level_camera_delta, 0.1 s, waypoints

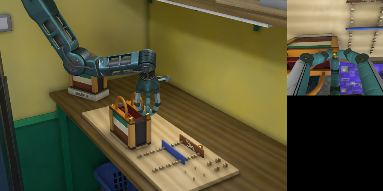R 12 643 1349, 0 100 -1, -3 -1 -100, 12, tips 0 -14 152, 12 7 152, -13 8 153. Base. Camera 813, 0 39 92, 100 1 0

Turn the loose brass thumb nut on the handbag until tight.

R499505499500555500501t500499500i501500500m500500500 B500500500
